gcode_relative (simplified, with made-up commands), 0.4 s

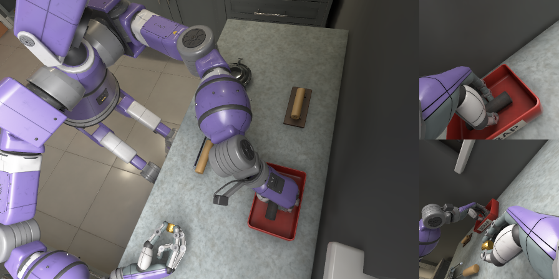R 530 -226 65, -22 98 0, 96 22 -18, 13, tips 15 32 124, 23 59 126, 6 62 125, -10 43 56. L 710 -37 21, 0 1 -100, -99 -17 0, 20, tips 16 -28 124, 21 -62 125, 4 -62 125, -13 -61 121. Base. Camera 714 -174 633, -35 30 -89, 84 52 -16

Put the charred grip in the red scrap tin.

T1 G91 G1 X0.0 Y0.0 Z0.0 A0.0 B0.0 C0.0 S0.0
T2 G91 G1 X0.0 Y0.0 Z0.0 A0.0 B0.0 C0.0 S27.6
T2 M100 (thumb) 0.1 6.5 0.6
T2 M100 (index) -0.2 -7.1 0.3
T2 M100 (middle) -0.1 -6.5 0.4
T2 M100 (ring) -0.1 -6.4 0.0
